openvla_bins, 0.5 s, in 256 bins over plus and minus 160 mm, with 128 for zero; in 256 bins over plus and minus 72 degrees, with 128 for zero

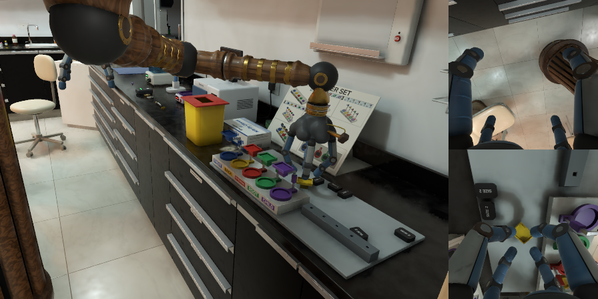R 250 62 992, -6 92 39, -97 -15 20, 47, tips 0 -33 179, 33 0 179, 0 33 179, -33 0 179. L -494 -253 1179, -4 92 39, 89 20 -40, 195, tips 0 110 179, 110 0 179, 0 -110 179, -110 0 179. Base. Camera 506, 4 -92 -39

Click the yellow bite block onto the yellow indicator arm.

128 143 134 128 129 129 61 128 128 128 128 128 128 128 128 128 128 128 128 128 128 128 128 128 128 255 128 128 128 128 128 128 128 128 128 128 128 128 128 128 128
